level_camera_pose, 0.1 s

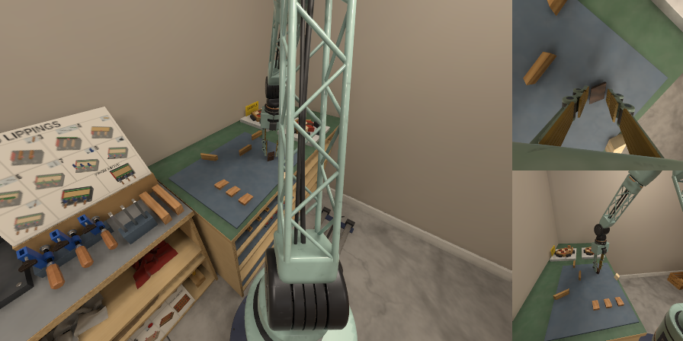R 84 541 782, 1 100 7, 99 0 -12, 47. Base. Head -52 41. Camera 601, 0 66 75, 100 0 0
R521635445501600507599500488047 B500500500 E500500

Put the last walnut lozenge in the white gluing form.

R521635445501600507599500488030
